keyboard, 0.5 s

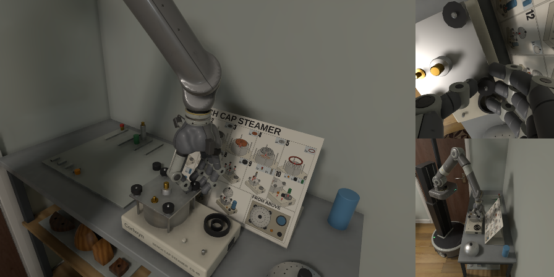R -8 403 532, 0 100 0, 84 0 54, 22, tips 0 -22 175, 30 14 175, 0 24 179, -30 14 175. Base. Camera 1342, 3 45 89, 100 -7 0

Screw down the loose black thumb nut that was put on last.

> a1 w1 e58 x14 thumb 0 -8 4 index 0 4 2 middle 0 5 1 ring 0 2 2
